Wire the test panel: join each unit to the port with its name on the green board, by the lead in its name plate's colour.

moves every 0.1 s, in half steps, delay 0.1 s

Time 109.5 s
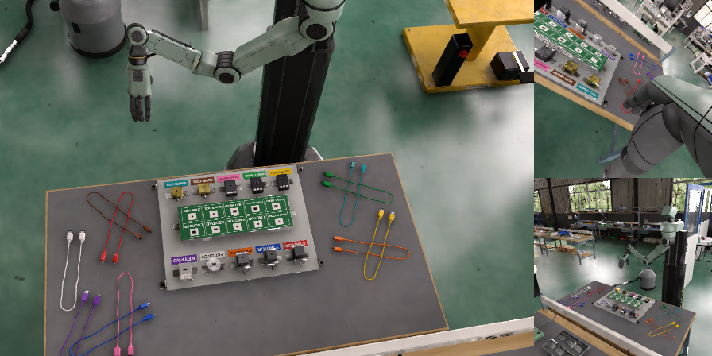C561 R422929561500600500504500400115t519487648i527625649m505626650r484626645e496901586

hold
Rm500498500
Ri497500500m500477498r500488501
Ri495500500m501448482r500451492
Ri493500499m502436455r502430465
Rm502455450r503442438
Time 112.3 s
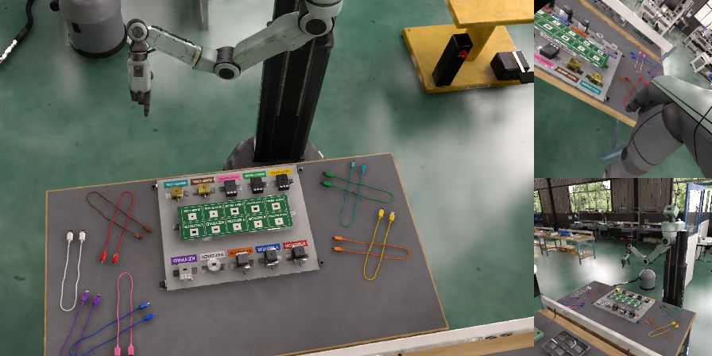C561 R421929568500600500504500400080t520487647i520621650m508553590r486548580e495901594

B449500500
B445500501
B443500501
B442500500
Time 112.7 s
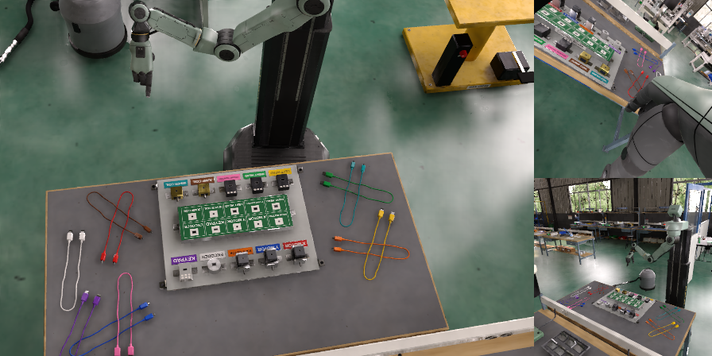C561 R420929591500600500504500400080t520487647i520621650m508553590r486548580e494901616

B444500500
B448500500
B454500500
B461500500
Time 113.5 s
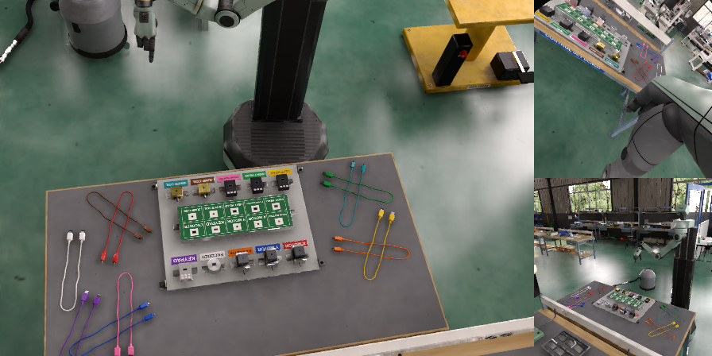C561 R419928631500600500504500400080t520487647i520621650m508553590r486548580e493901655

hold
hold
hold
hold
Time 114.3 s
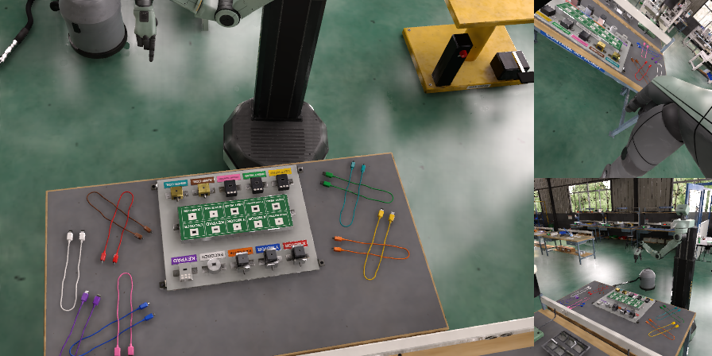C561 R419929631500600500504500400080t520487647i520621650m508553590r486548580e493901656

R508484462500494508500t500507501i500494500
R515476431499488516500t500510501i500492500
R522468405499482520500t500510500i500493499
R528464391501480522500t500510500i500493499
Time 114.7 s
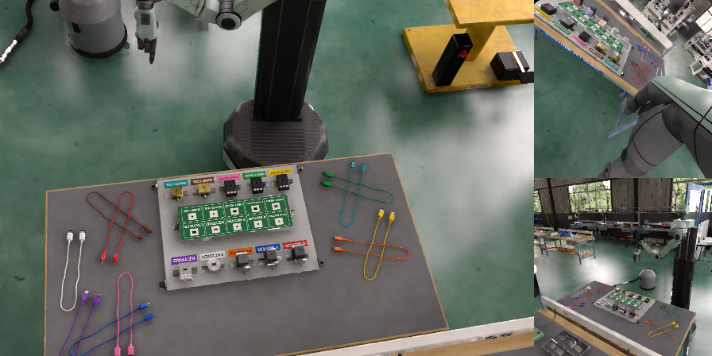C561 R420926625495600500507500400072t520492649i520614651m508553590r486548580e495902652

R531466387499480524500t500510500i500492500
R535470387497478524500t500511500i500491500
R539472387497478522500t500511500i500490500
R545478388497476520500t500511500i500489500
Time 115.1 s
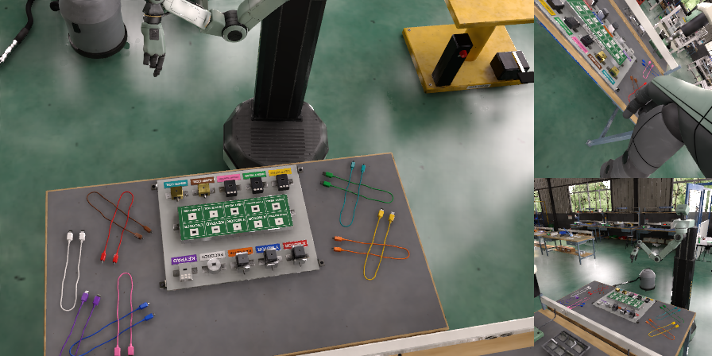C561 R426918598475597497524503403051t520507649i520603650m508553590r486548580e499906640

R547480388497476520500t500510500i500489500
R550482390497476518500t500510500i500489500
R554486392497474518500t500509500i500489500
R560490394497474518500t500510500i500495500
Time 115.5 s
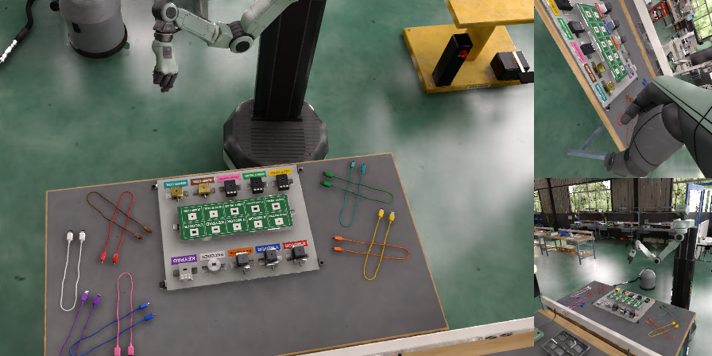C561 R436913572462592490541507409031t520520649i520589650m508552590r486548580e505907628

R564492396497474516500t500505500
R566494397497474514500t501511498i502486497m500500498r500500498
R570496399499472514500t500499500i500498500m500501500r500500499
R572498403499470514500t500501500i499500500m500500501
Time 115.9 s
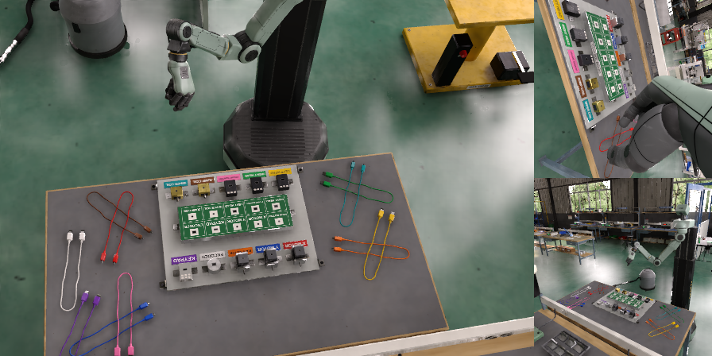C561 R450911548453586481557513419017t520530648i521580650m508552589r486548580e511908617

R576500407500470512500t500511498i501492498m500500499r500500499
R580504409502470510500t502527492i504475491m500500496r500500497
R582506411502470510500t500499501i500502501m500500501r500500501
R586510413502470510500t499488503i498514504m500500502
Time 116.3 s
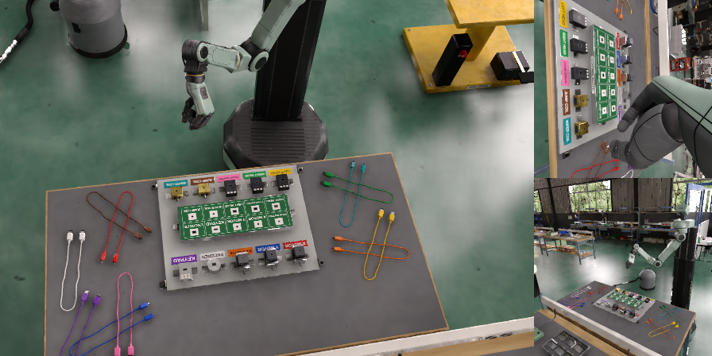C561 R466911526451582471572520434000t520543646i522567646m508553587r486548578e518907607

R587512417502468510500
R589514422504466510500
R591514424504466510500
R591516428504468510500
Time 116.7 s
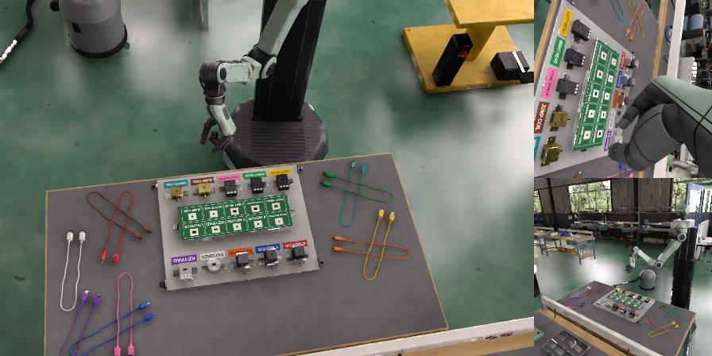C561 R486913507452579461584529454015t519532649i521580650m508553589r486548580e526906597

R583518437502472508500
R564512455502478506500
R541508472502484504500
R519504487
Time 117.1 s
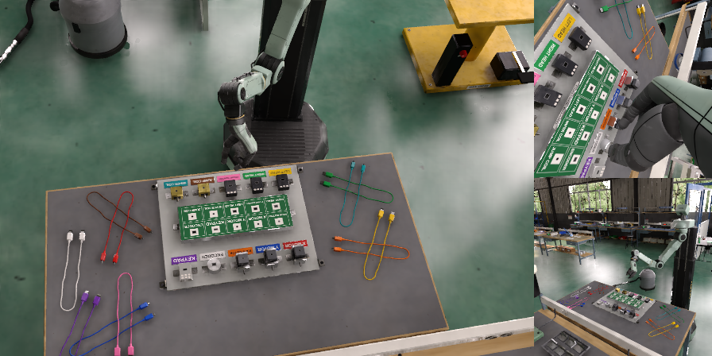C561 R504917493456577453590536474016t519531649i520581650m508553589r486548580e534903590

hold
hold
hold
hold
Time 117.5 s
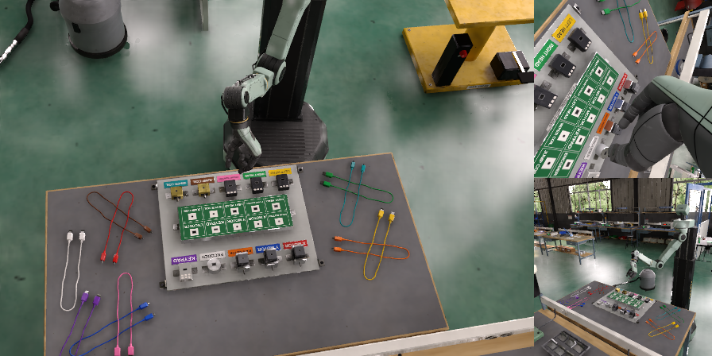C561 R506917491457576452590536477016t519531649i520581650m508553589r486548580e534902589

B500500498
B500500494
B500500487
B500500480
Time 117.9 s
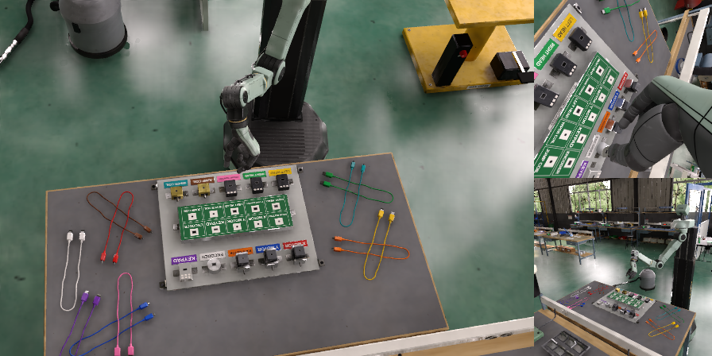C561 R504917492456576453590536476016t519531649i520581650m508553589r486548580e534903589

B500500474
R498500502 B500500468
B500500463
R498500500 B500500457
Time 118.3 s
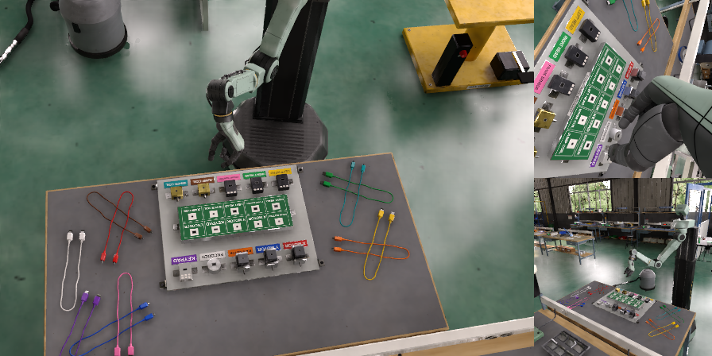C561 R489917498452576457587536468016t519531649i520581650m508553589r486548580e527903591

B500500452
B500500448
B500500444
B500500440
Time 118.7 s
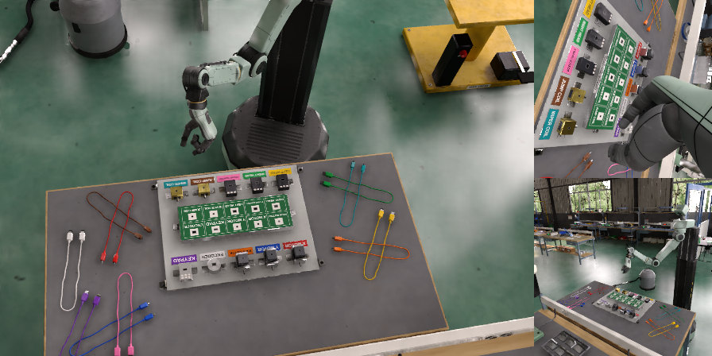C561 R463917511446577464582536455016t519531649i520581650m508553589r486548580e516902597

R499498502 B500500438
B500500436
B500500434
B500500433
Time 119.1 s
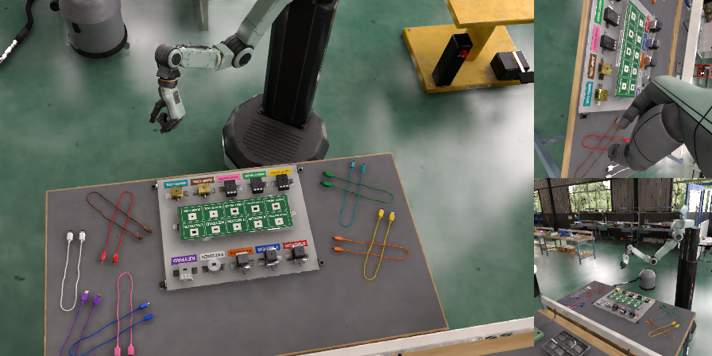C561 R433917534440577476571536440016t519531649i520581650m508553589r486548580e503902608

B500500433
B500500433
B500500434
B500500436
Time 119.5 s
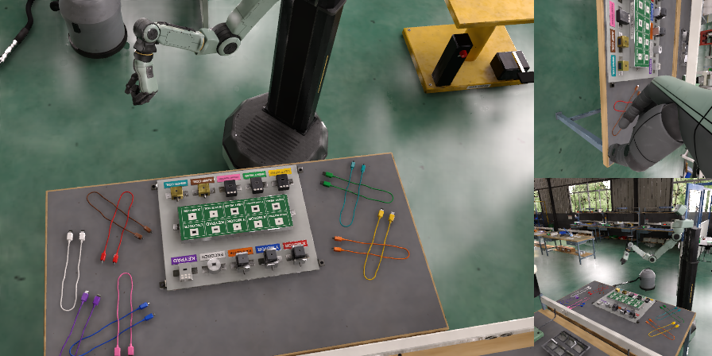C561 R407917564437577489557536426016t519531649i520581650m508553589r486548580e491902621

B500500439
B500500442
R501500499 B500500445
B500500449
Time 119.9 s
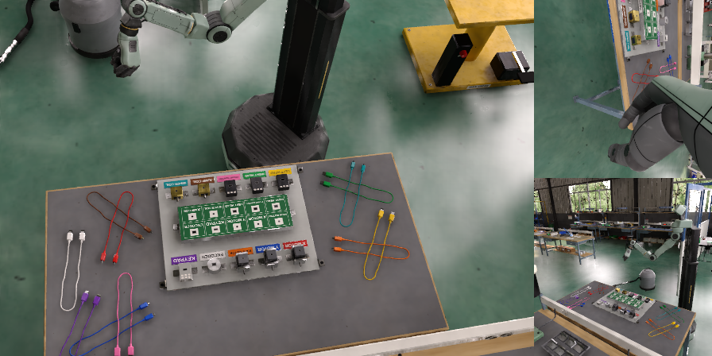C561 R390917595436577501542536417016t519531649i520581650m508553589r486548580e483902636

B500500453
B500500459
R501500498 B500500464
B500500470
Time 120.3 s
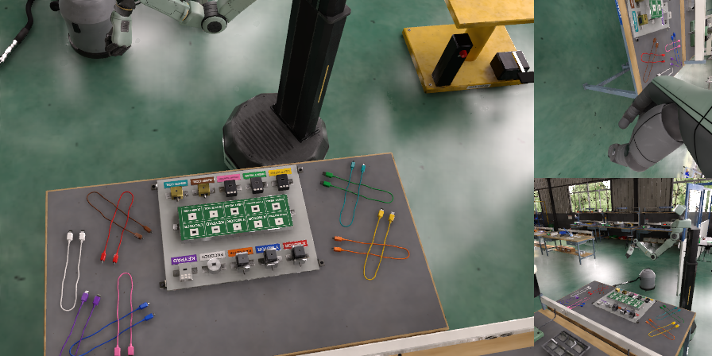C561 R382917617436577509531536412016t519531649i520581650m508553589r486548580e479902648

B500500476
R501500498 B500500483
R500500496 B500500489
hold
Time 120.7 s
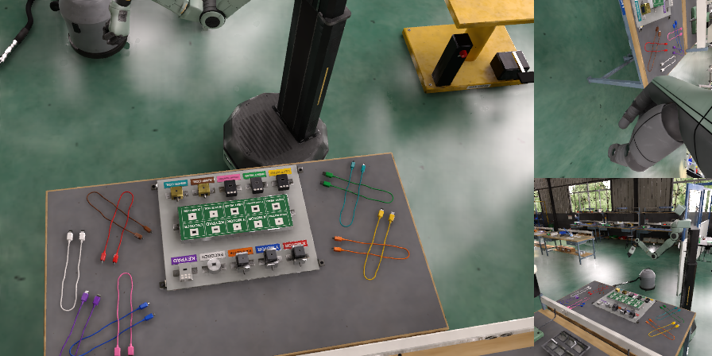C561 R378917631437577514524536410016t519531649i520581650m508553589r486548580e477903655

B502500502
B507500508
B512500515
B517500521
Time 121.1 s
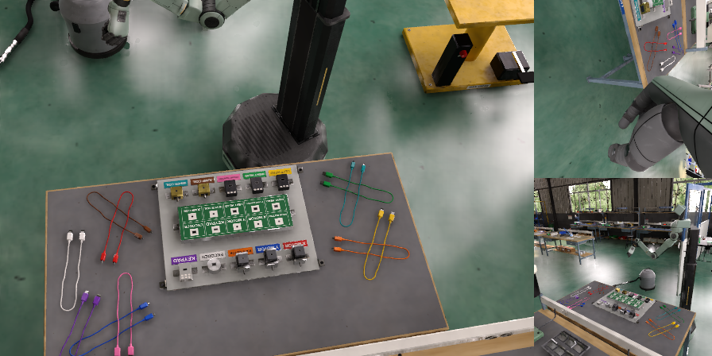C561 R377917628437576513525536410016t519531649i520581650m508553589r486548580e476903654

R498502496 B522501527
B527501533
B531501537
R500500497 B535501541
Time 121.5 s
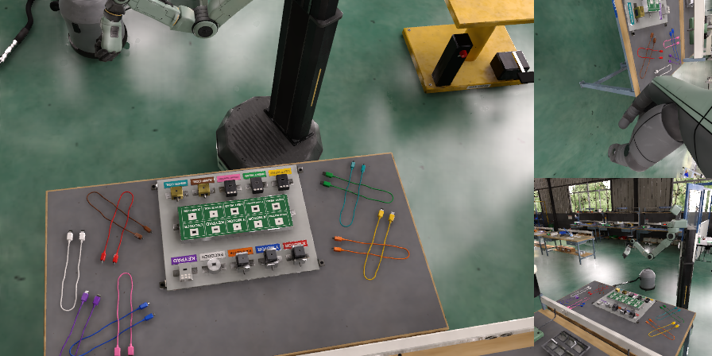C561 R374917609436576508532536412016t519531649i520581650m508553589r486548580e470903641

B539502547
B542502551
R501502496 B546502554
B549503557
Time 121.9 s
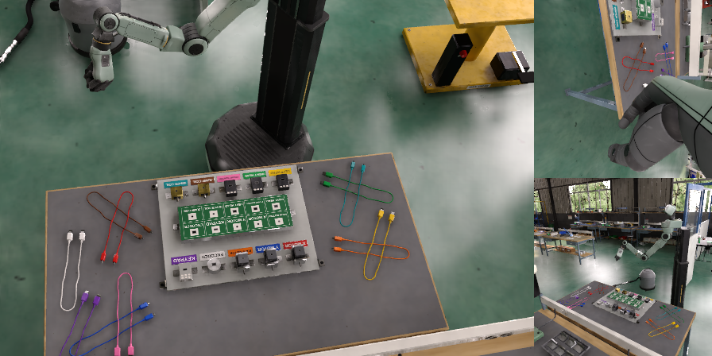C561 R370917567436577498546536419016t519531649i520581650m508553589r486548580e461903618

B551503562
R500500497 B552503562
B554503564
B556504566
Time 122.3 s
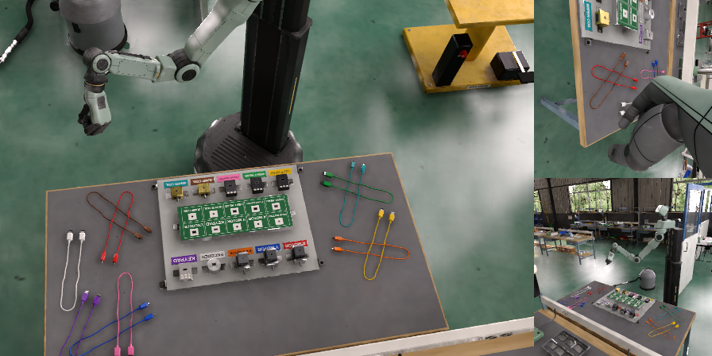C561 R374917524437577487559536428016t519531649i520581650m508553589r486548580e455903587

B557504567
B556504566
B556504566
B555504565
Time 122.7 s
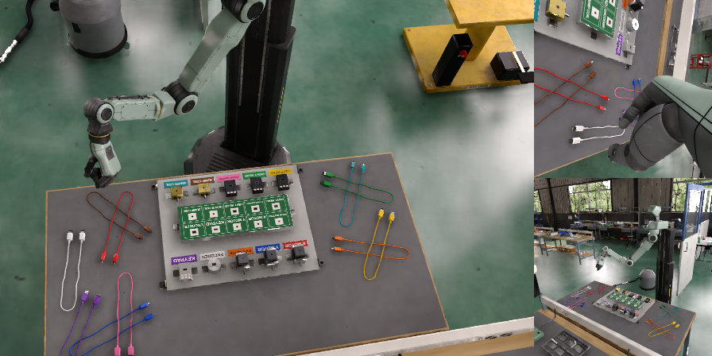C561 R389917473441577474573536442016t519531649i520581650m508553589r486548580e455903550

R503498501 B554504563
B552503561
B550503558
B548503557
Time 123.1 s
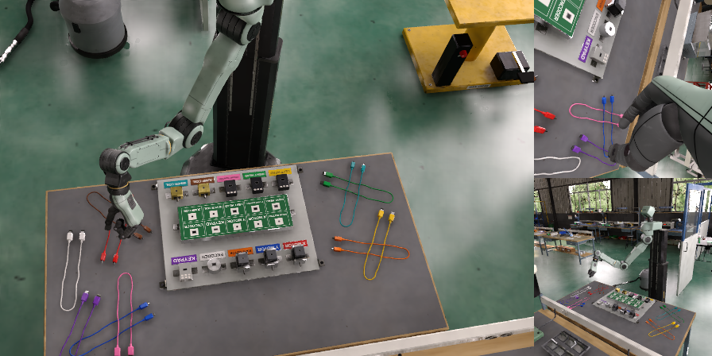C561 R416917422448577462584536459016t519531649i520581650m508553589r486548580e462903516

B545503554
B542503548
R500498502 B538502543
B533502538
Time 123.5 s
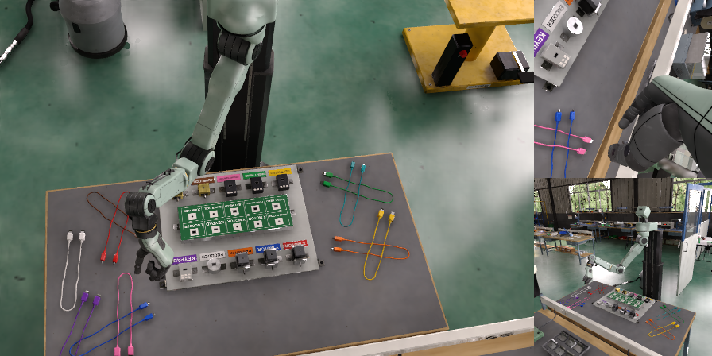C561 R444917390455577454589536474016t519531649i520581650m508553589r486548580e473903489

R498498504 B529502535
B525502529
B521501521
B515501515
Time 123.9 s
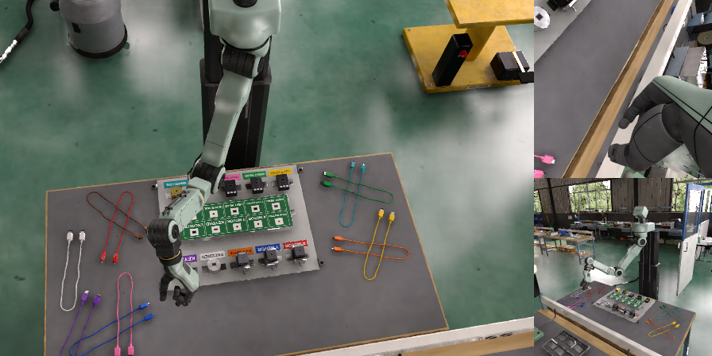C561 R464917372461577449592536484016t519531649i520581650m508553589r486548580e484903473

R496498503 B510501511
B505501507
hold
hold
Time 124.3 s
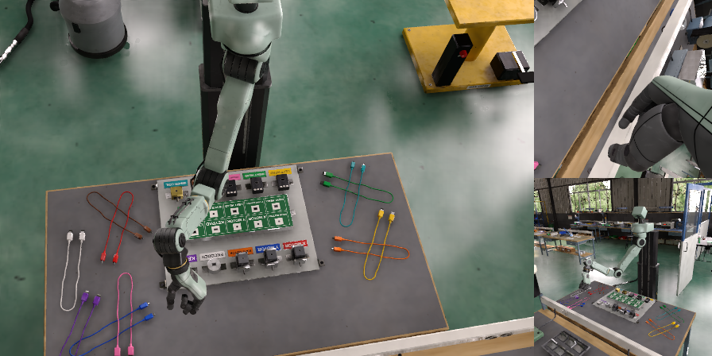C561 R469917367462577448592536486016t519531649i520581650m508553589r486548580e487903467

R500500500
hold
hold
hold
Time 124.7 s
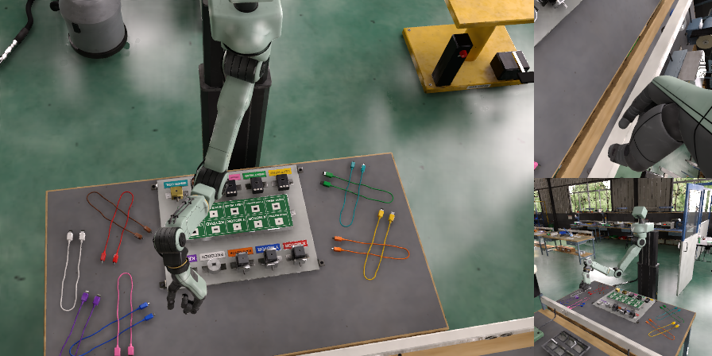C561 R469917367462577448592536486016t519531649i520581650m508553589r486548580e487903467

hold
hold
B500500500 E502500
E519500
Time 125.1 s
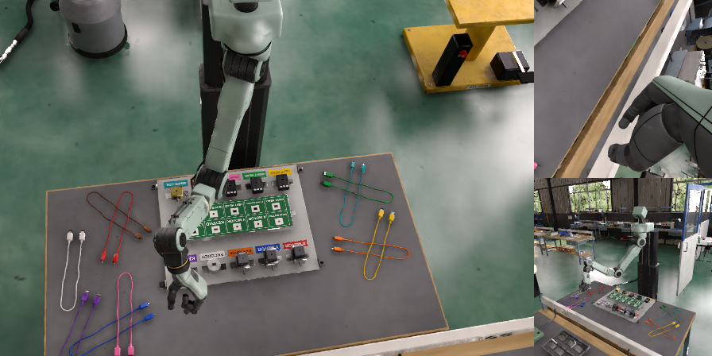C561 R469917367462576448592536486016t519531649i520581650m508553589r486548580e487903467

E548500
E577500
E592500
E584500
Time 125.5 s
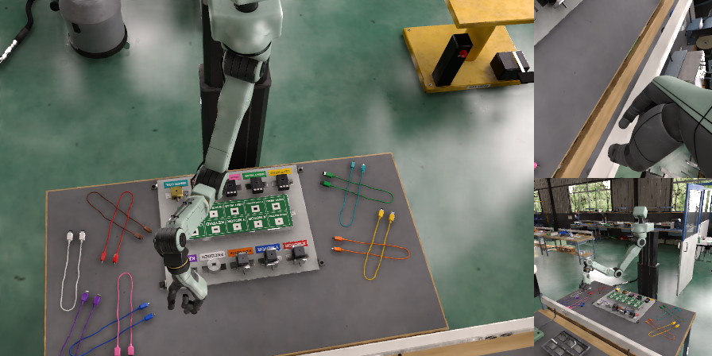C561 R469917367462576448592536486016t519531649i520581650m508553589r486548580e487903467

E556500
hold
hold
hold
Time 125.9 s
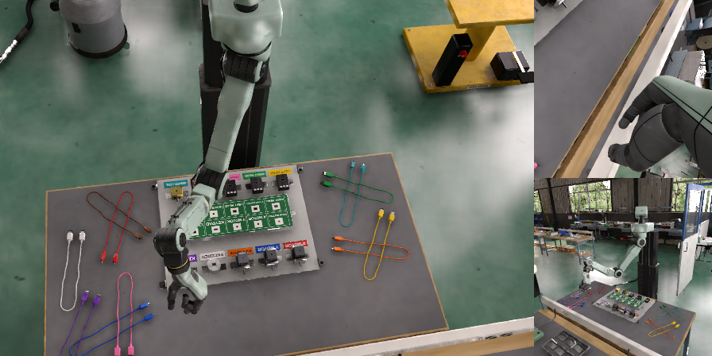C561 R469917367462576448592536486016t519531649i520581650m508553589r486548580e487903467

hold
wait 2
R520496499500496500500
R544490499497490500500
R575484501496484502500
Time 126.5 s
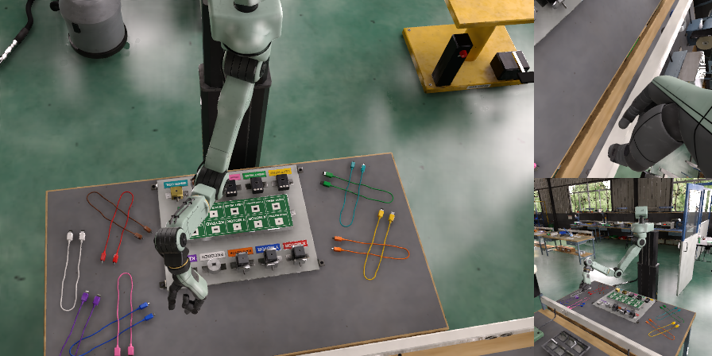C561 R471917367463577447592536487016t519531649i520581650m508553589r486548580e488903467

R601482503496480502500
R618480502496476502500
R625480507496474502500
R625484510496474502500
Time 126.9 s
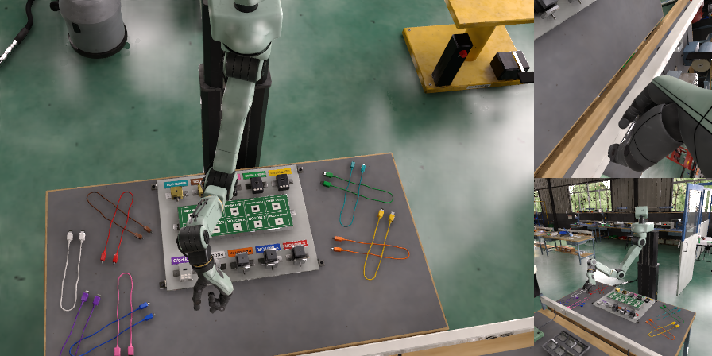C561 R492913367470574440593538500016t519531649i520581650m508553589r486548580e496904467

R626488513496474502500
R625490517496476502500
R624492521497474500500
R625496524497474500500
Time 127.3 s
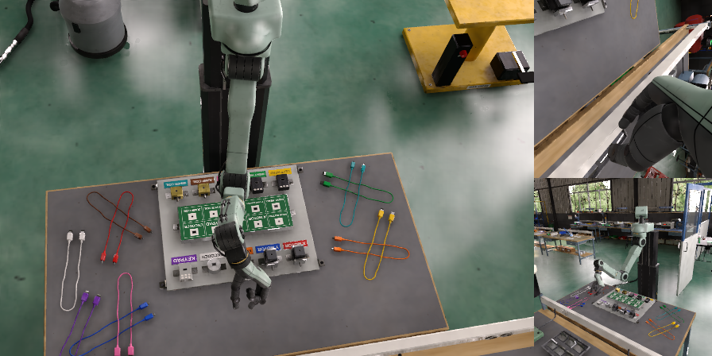C561 R521910370480571433590540516016t519531649i520581650m508553589r486548580e508906467

R622500528499474502500
R622504532500474503500
R622508535500474503500
R622512539502472501500
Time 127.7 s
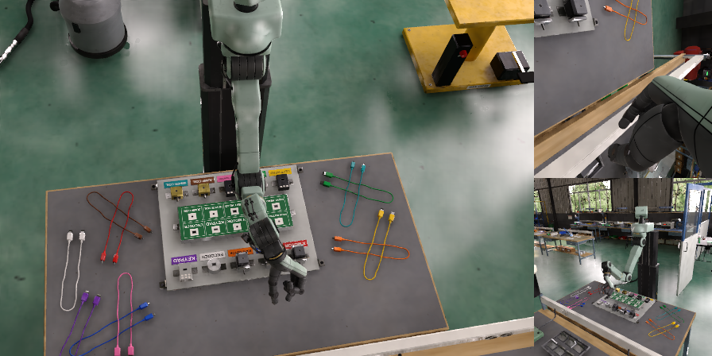C561 R549909376493570429584542533016t519531649i520581650m508553589r486548580e519907469

R618514544503472502500
R614518546503472502500
R613522548503472502500
R612528552504472505500
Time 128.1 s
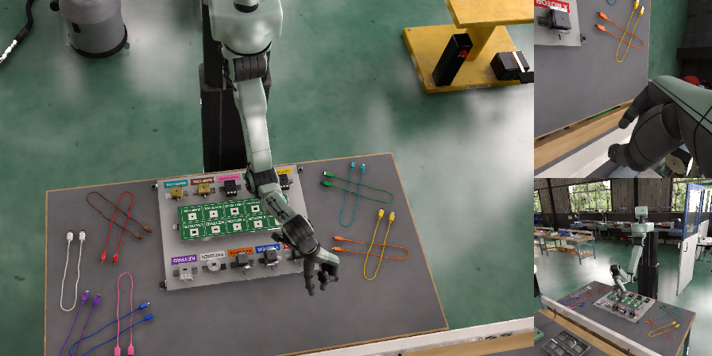C561 R576913385506571430574544551016t519531649i520581650m508553589r486548580e530907472

R610530555504472505500
R606534558505472506500
R604538561507472505500
R599542565507470505500
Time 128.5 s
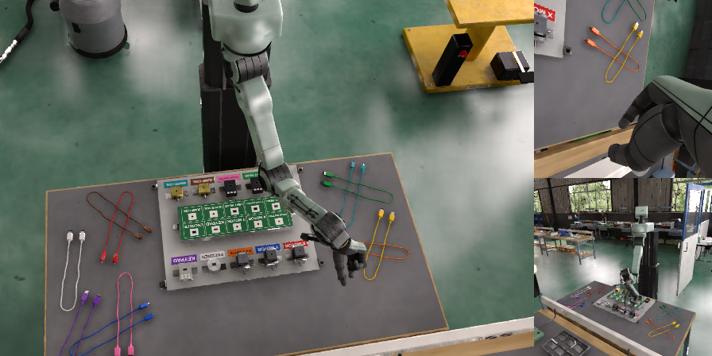C561 R602920398517574435559545567016t519531649i520581650m508553589r486548580e541906476

R595546567507470507500
R592548567507470507500
R590552571507470507500
R587556574509470509500
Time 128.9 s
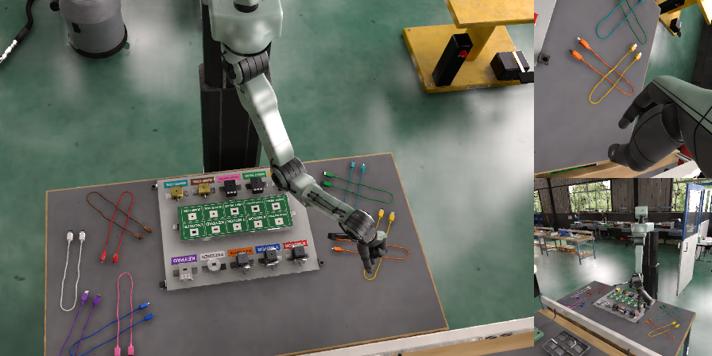C561 R624930413526578444540545580016t519531649i520581650m508553589r486548580e551904480

R583560573509468509500
R577562574509468509500
R574564576508468510500
R564562569508472510500
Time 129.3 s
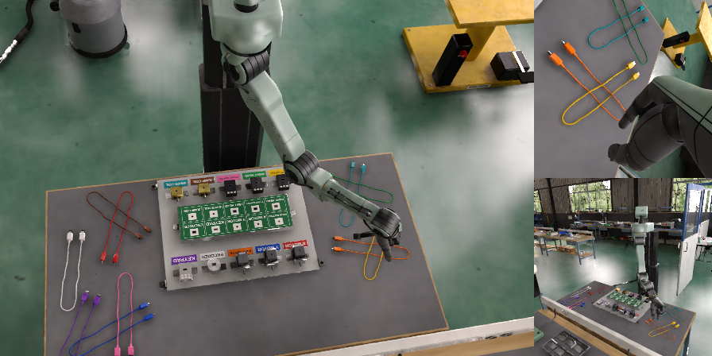C561 R643944430532584456516541590016t519531649i520581650m508553589r486548580e562900484

R556558564507474507500
R542546552507478505500
R528532537505486503500
R516518519503492502500
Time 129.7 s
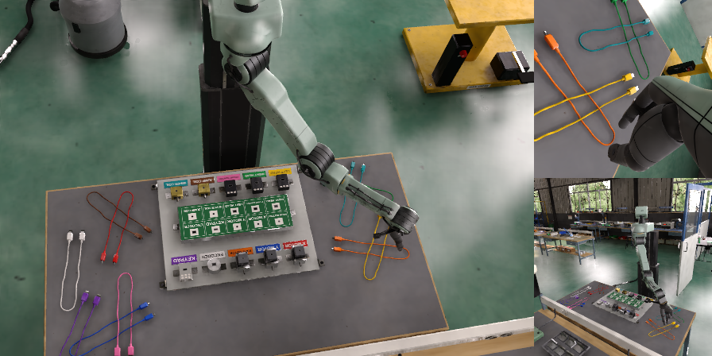C561 R656957445533588466495537593016t519531649i520581650m508553589r486548580e573892486

hold
hold
hold
hold
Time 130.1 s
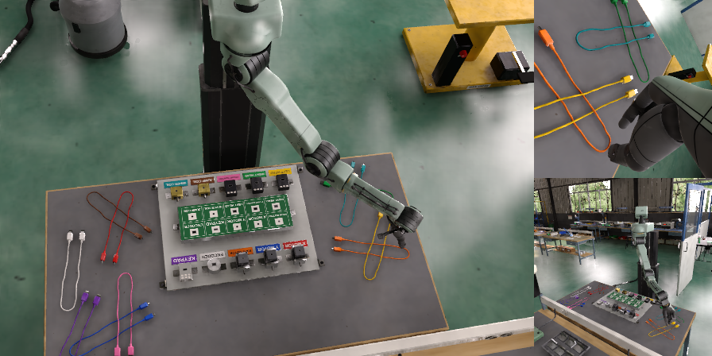C561 R658960448534589469491536593016t519531649i520581650m508553589r486548580e576889486

hold
R494484501500502497500t500503500i500498500
R489466502501506496500t501507499i501494499m500500499r500500499
R479454505502508494500t500502500i500498500m500500501r501500500
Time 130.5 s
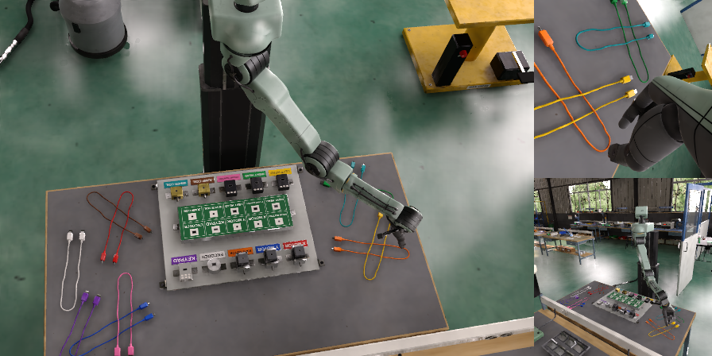C561 R658959447534589469491536593016t519531649i520580650m508553589r486548580e575891487

R471450506501510491500m500500501
R465450507501512491500
R454454509501512491500r499500500
R440460512504514491500r499500500
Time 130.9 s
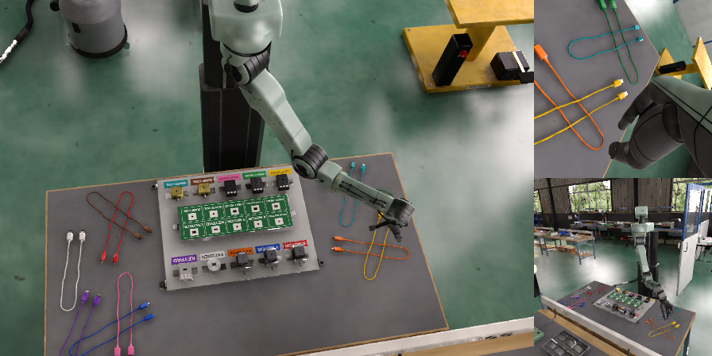C561 R652947449537587466501536593012t520534649i521578650m508553590r487548580e567900490

R429466514507514490500
R412478517510514490500
R397498521511514491500
R394522518515512496500
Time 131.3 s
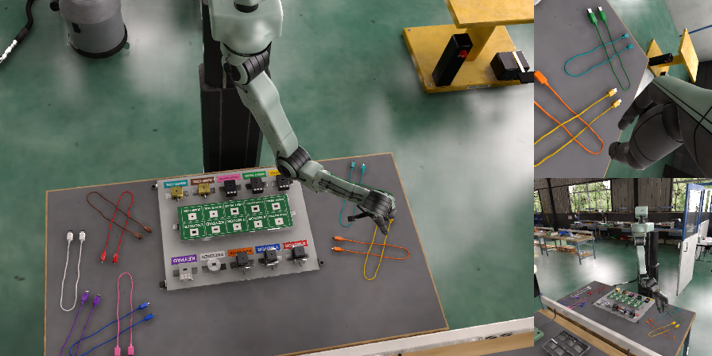C561 R636940452541585466514531594012t520534649i521578650m508553590r486548580e553911494

R401542516519508501500
R416566512521504505500
R433584509524500507500
R452592505526496508500
